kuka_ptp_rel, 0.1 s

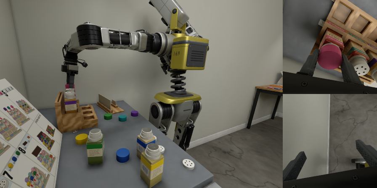R joints 142 -8 -132 135 -60 67 1, 255 -164 253, 12 -64 -76, -98 -19 0, 110. L joints 98 112 -104 102 78 -85 -83, 232 599 189, -4 13 -99, -97 -26 0, 46. Torso joints 490. Base. Camera -609 572 344, 86 -45 -25, -46 -89 4

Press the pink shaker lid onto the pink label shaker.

L: PTP_REL {A1 0.00, A2 -0.03, A3 -0.03, A4 -0.06, A5 0.01, A6 0.04, A7 -0.03}
L: GRIP(36.3)
